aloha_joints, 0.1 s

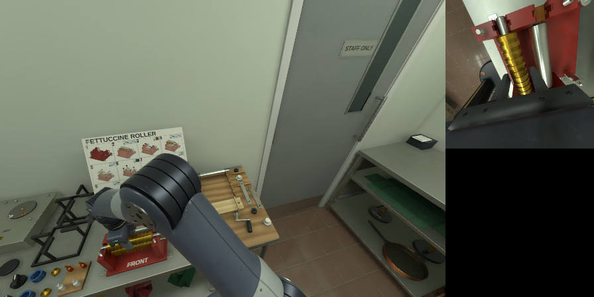R joints -50 45 76 0 60 -40, 385 394 122, 0 0 -100, 100 1 0, 44. Torso joints 568. Base. Camera 26 133 749, 78 -20 -59, -25 -97 0
[-0.879, 0.780, 1.323, 0.002, 1.039, -0.707, 0.40, 0.568, 0.000, 0.000, 0.000]

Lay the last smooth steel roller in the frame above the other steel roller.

[-0.871, 0.736, 1.329, -0.002, 1.076, -0.712, 0.40, 0.568, 0.000, 0.000, 0.000]
